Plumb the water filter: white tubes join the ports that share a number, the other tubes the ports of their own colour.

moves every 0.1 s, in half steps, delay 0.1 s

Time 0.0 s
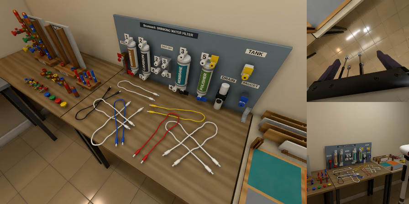C546 R567626199500600500560500420110e523588123

hold
B501502501
B503506504
B506511509
B510517513
B513523517
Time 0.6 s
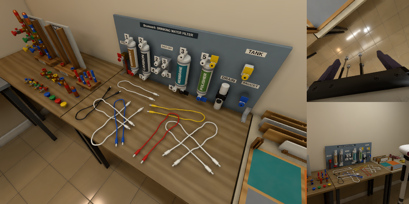C546 R567626203500600500560500420110e523588126

B515529521
B517534525
B520538528
B522541530
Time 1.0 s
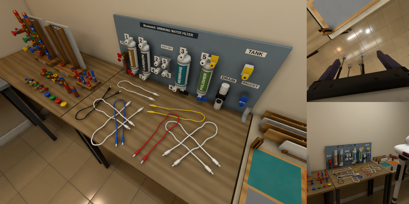C546 R562626224500600500565500424110e522588144

B523543532
B523545533
B524546534
B524547534
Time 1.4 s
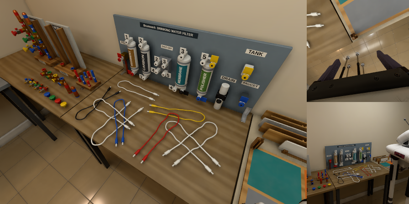C546 R552626255500600500571500430110e520588173

B524546534
B522544532
B521541530
B520538528
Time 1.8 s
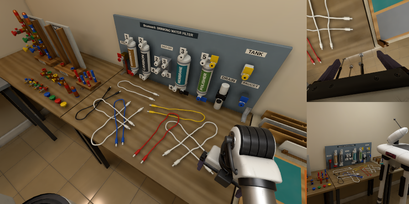C546 R538626288500600500578500437110e514588203

B519535526
B516530523
B513525518
B510519514
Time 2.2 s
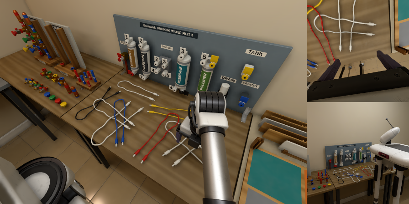C546 R525626313500600500582500443110e507588226

B507514510
B504507506
hold
hold
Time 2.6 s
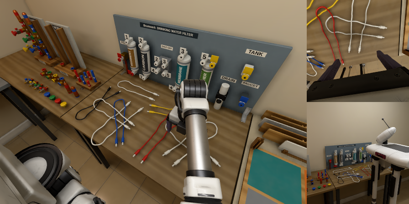C546 R518626323500600500584500445110e503588236

hold
hold
hold
hold
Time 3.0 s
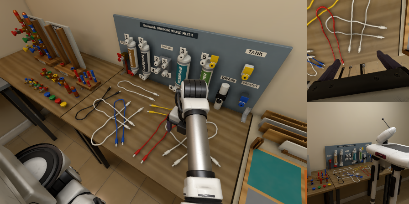C546 R519626323500600500584500445110e504588235

hold
R500490500e500490500
R500474500e500474500
R500456500e500458500
R500446500e500450500
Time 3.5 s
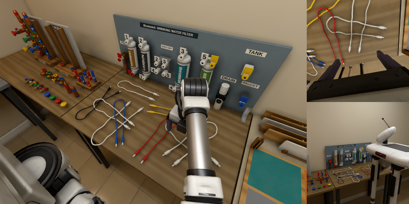C546 R519624323500600500584500445110e504586236

R500442500e501446502
R500446500e500448500
R500454500e500452500
R500466500e499460498
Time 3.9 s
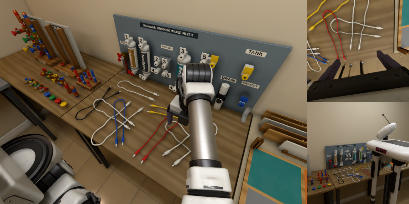C546 R519613323500600500584500445110e504576236

hold
hold
hold
hold
